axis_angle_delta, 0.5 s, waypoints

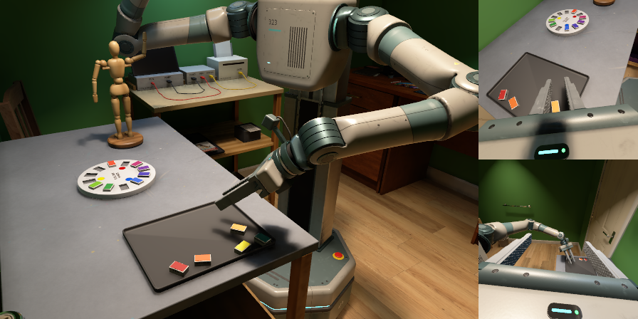R 411 -116 530, 28 93 -22, 95 -31 -10, 128. L 656 206 69, 23 -71 -66, -95 -30 0, 30. Base. Camera 1177 674 495, -70 -58 -42, -64 77 1

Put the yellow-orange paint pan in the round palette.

right position: 0.0 0.0 0.0
left position: 0.3 4.0 -1.9; rotation: 0.42 0.14 0.90 0.9
base: 0.0 0.0 0.0
